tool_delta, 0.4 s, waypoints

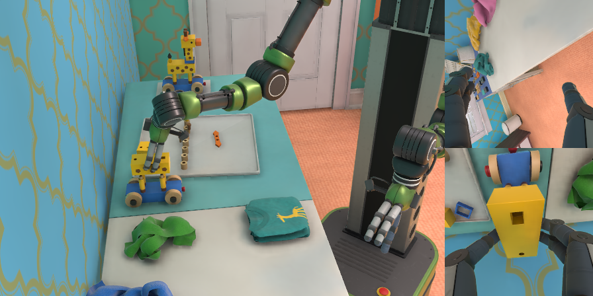R -245 887 1258, -33 94 -2, 7 1 -100, 48, tips 0 -32 145, 12 33 146, -12 33 147. L 328 851 855, -45 66 -59, 40 75 53, 126, tips 0 75 145, 12 -74 147, -12 -74 147. Base. Camera 1029, -2 56 83, 100 4 0

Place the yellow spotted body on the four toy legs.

R501499504499501500486t500525492i500478495m500478494 L500500500 B500500500
